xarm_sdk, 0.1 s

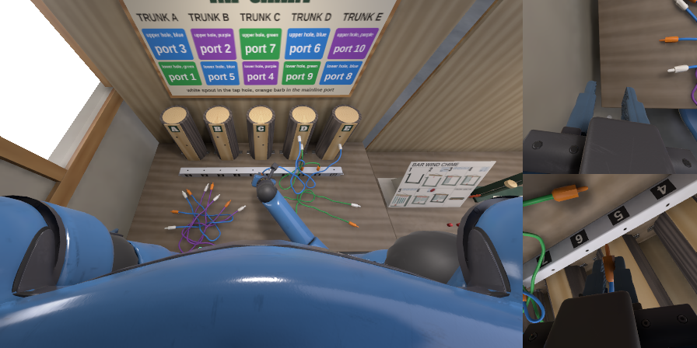R 486 0 981, 68 9 -73, 16 95 28, 14. L 205 549 1092, 50 22 -84, -19 -92 -35, 35. Base. Head 0 62. Camera 94 0 1738, 47 0 -88, 0 -100 0
right.set_servo_cartesian([485.6, 0.1, 980.9, 159.1, 39.1, 156.6])
right.set_gripper_position(130)
left.set_servo_cartesian([205.2, 548.6, 1092.1, -157.2, -24.6, -21.6])
left.set_gripper_position(321)
base.move(0.0, 0.0, 0.0)
head.move(0.0, 62.0)

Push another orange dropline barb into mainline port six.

right.set_servo_cartesian([497.8, -2.8, 979.1, 168.2, 50.9, 167.9])
right.set_gripper_position(3)
left.set_servo_cartesian([205.4, 548.6, 1092.1, -157.2, -24.6, -21.6])
base.move(-0.2, 0.0, 0.0)
